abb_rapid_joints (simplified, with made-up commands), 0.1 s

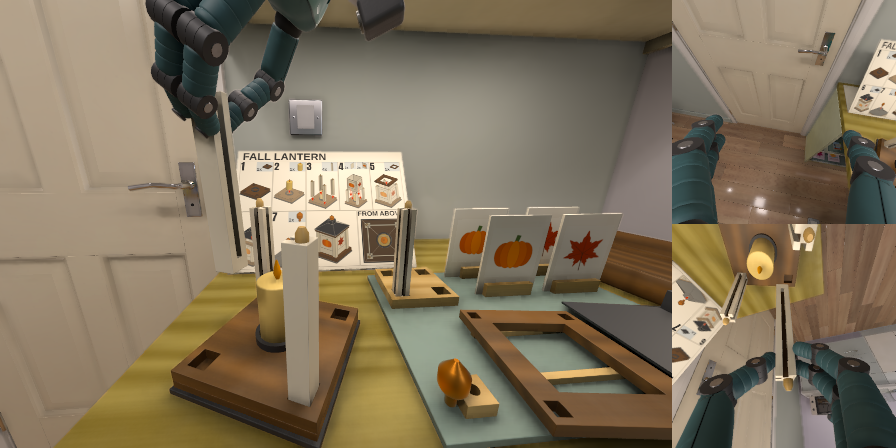R joints 109 48 -67 113 -83 59 105, 395 95 258, 13 59 -80, -98 21 0, 15, tips 0 -15 145, 12 17 146, -12 16 147. L joints -7 71 73 138 -98 100 -53, 318 472 316, 75 15 -64, 21 -98 1, 126, tips 0 75 145, 12 -74 147, -12 -74 147. Torso joints 466. Base. Head 0 14. Camera 201 0 215, 97 0 -24, 0 -100 0
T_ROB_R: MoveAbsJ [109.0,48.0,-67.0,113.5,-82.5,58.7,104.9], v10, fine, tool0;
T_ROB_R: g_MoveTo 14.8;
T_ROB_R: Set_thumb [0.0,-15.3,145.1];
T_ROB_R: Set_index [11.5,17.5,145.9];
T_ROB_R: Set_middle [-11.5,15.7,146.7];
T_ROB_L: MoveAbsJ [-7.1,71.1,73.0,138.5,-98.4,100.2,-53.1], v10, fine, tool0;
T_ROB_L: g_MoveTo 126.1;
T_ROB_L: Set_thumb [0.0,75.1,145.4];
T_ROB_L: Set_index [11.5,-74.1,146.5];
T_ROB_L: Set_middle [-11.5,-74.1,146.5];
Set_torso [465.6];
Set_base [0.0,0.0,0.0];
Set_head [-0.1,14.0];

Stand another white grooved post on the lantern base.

T_ROB_R: MoveAbsJ [107.5,43.0,-71.9,115.2,-93.4,55.0,115.5], v400, fine, tool0;
T_ROB_R: g_MoveTo 0.2;
T_ROB_R: Set_thumb [0.0,-3.2,140.3];
T_ROB_R: Set_index [11.5,9.9,143.5];
T_ROB_R: Set_middle [-11.5,5.4,143.3];
T_ROB_L: MoveAbsJ [-7.1,71.1,73.1,138.5,-98.4,100.2,-53.1], v10, fine, tool0;
Set_base [-0.2,0.2,0.0];
